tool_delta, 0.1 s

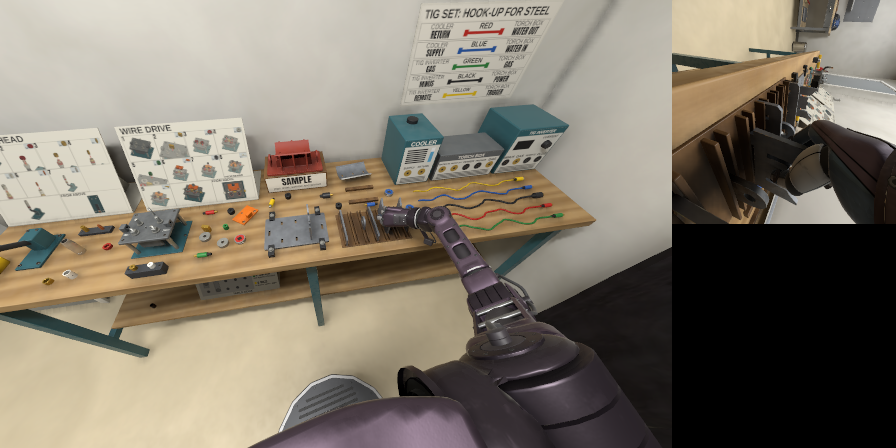R 169 582 520, -14 58 80, -99 0 -17, 2, tips 13 31 104, 20 46 105, 6 45 105, -9 34 49, -18 34 44. Base. Head -19 50. Camera 637, 0 77 64, 100 0 0

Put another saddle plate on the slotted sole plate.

R469500478500500500499t500511496i498494498m499494497r500501499l500501499 B500500500
